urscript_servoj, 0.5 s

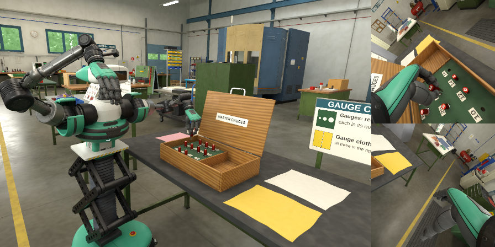R joints 144 52 -88 96 -84 98 -135, 470 -210 441, 0 0 -100, 100 0 0, 96, tips 15 -12 123, 21 106 124, 4 106 125, -13 107 122, -28 104 102. L joints 139 104 -111 130 87 -74 14, 406 344 184, -1 0 -100, -96 27 1, 8, tips 15 -33 123, 24 -53 124, 6 -59 125, -10 -43 56, -22 -42 51. Torso joints 224. Base. Camera 1242 -667 573, -64 73 -25, 75 66 3
servoj([2.5080, 0.9063, -1.5289, 1.6791, -1.4659, 1.7147, -2.3594]) # right
rq_move(0) # right
set_thumb([0.015, -0.012, 0.123]) # right
set_index([0.021, 0.106, 0.124]) # right
set_middle([0.004, 0.106, 0.125]) # right
set_ring([-0.013, 0.107, 0.122]) # right
set_little([-0.028, 0.104, 0.102]) # right
servoj([2.4255, 1.8071, -1.9340, 2.2739, 1.5191, -1.2960, 0.2383]) # left
rq_move(234) # left
set_thumb([0.015, -0.033, 0.123]) # left
set_index([0.024, -0.053, 0.124]) # left
set_middle([0.006, -0.059, 0.125]) # left
set_ring([-0.010, -0.043, 0.056]) # left
set_little([-0.022, -0.042, 0.051]) # left
set_torso([0.224])
set_base([0.000, 0.000, 0.0000])

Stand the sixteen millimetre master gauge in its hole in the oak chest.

servoj([2.5089, 0.9058, -1.5282, 1.6796, -1.4649, 1.7157, -2.3583]) # right
servoj([2.2964, 1.4410, -2.0177, 2.1151, 1.5208, -1.0148, 0.2980]) # left
rq_move(255) # left
set_thumb([0.015, -0.046, 0.119]) # left
set_index([0.022, -0.049, 0.123]) # left
set_middle([0.006, -0.049, 0.120]) # left
set_little([-0.022, -0.041, 0.051]) # left
set_base([0.000, 0.000, -0.0001])
